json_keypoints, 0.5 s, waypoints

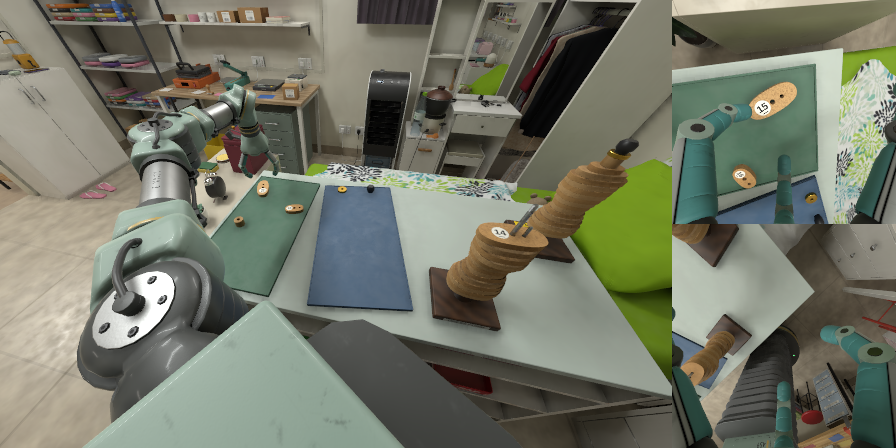R 572 -258 349, 0 0 -100, -70 -71 0, 131, tips 0 -112 126, 47 27 146, -47 27 146. L 427 746 104, 12 16 -98, 59 79 20, 124, tips 0 112 126, 42 -24 147, -42 -24 147. Base. Head 43 45. Camera 85 58 542, 51 48 -71, 68 -73 0
{"right": {"points": [571.7, -258.7, 469.1, 624.7, -204.9, 349.2, 518.5, -311.9, 349.0], "thumb": [0.0, -111.6, 126.1], "index": [46.9, 27.1, 146.4], "middle": [-46.9, 27.1, 146.5]}, "left": {"points": [412.9, 727.1, 221.5, 469.2, 802.4, 117.9, 385.0, 689.3, 89.8], "thumb": [0.0, 111.9, 126.1], "index": [42.4, -24.5, 146.7], "middle": [-42.4, -24.0, 146.6]}, "base": [0.0, 0.0, 0.000], "head": [0.751, 0.785]}

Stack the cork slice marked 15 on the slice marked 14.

{"right": {"points": [572.0, -259.1, 468.9, 625.0, -205.3, 349.1, 518.8, -312.2, 348.8], "thumb": [0.0, -111.1, 126.4], "index": [47.0, 27.2, 146.3], "middle": [-46.7, 26.9, 146.3]}, "left": {"points": [412.8, 760.7, 189.7, 470.1, 835.9, 86.7, 385.5, 723.8, 57.6], "thumb": [0.0, 111.8, 126.1], "index": [42.7, -24.4, 146.8], "middle": [-42.8, -24.5, 146.3]}}
